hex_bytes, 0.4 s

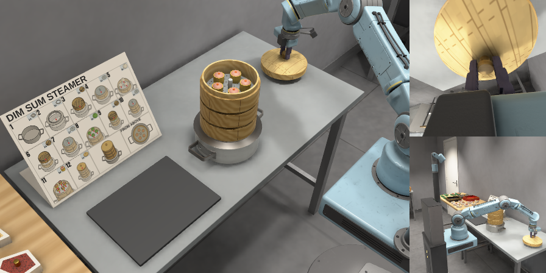R 316 1005 1451, 0 100 0, -43 0 90, 24. Base. Camera 1085, 0 70 71, 100 -1 0

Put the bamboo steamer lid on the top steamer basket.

A6C6864B27FB803960CB1800800800
